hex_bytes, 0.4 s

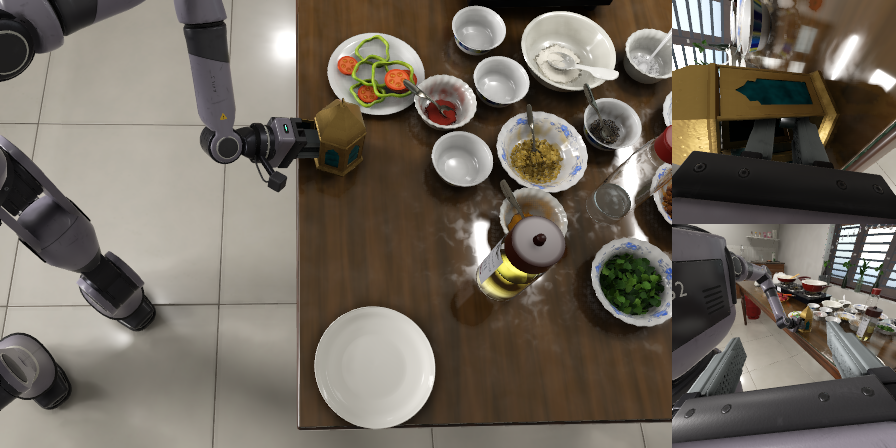R -416 688 21, 48 7 88, 86 -24 -45, 94. L 51 1028 568, 90 38 22, -36 93 -9, 24. Camera 1825, 6 93 37, 100 -6 0

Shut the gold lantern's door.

8008008008008008000007FF81776F800800800B1E
